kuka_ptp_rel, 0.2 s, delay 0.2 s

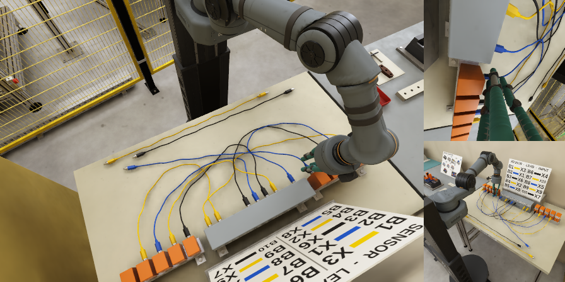R joints 11 -23 74 61 -16 70 21, 604 68 933, -25 0 -97, -49 -86 13, 25. Torso joints 935. Base. Camera 729 -322 1683, -42 17 -89, 44 90 -4

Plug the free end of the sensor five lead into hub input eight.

PTP_REL {A1 1.26, A2 -1.44, A3 -3.68, A4 4.15, A5 1.03, A6 -0.71, A7 2.39}
